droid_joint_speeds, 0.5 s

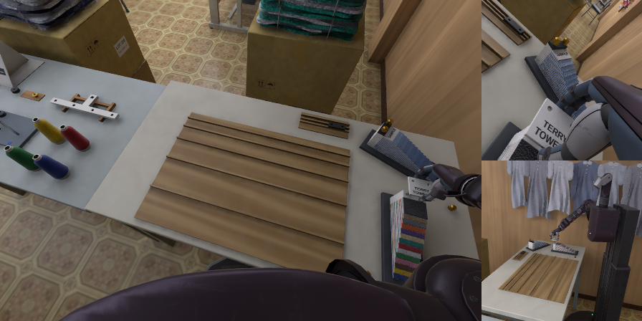R joints 63 105 -105 112 31 -24 71, 312 -487 901, 1 0 -100, 94 -35 0, 48, tips 12 8 105, 20 68 106, 5 69 105, -9 36 47, -18 35 43. Torso joints 726. Base. Head -3 60. Camera 116 -7 1430, 50 -2 -87, -5 -100 0

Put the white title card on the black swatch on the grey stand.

[-0.05, 0.09, -0.02, -0.02, 0.04, 0.13, -0.08, 0.59, 0.000, 0.000, 0.000, 0.000, 0.000, 0.000, 0.000, 0.000, 0.000, 0.000, 0.000, 0.000, 0.000, 0.000, 0.000, -0.011, 0.000, 0.000, 0.000, 0.00, 0.00]
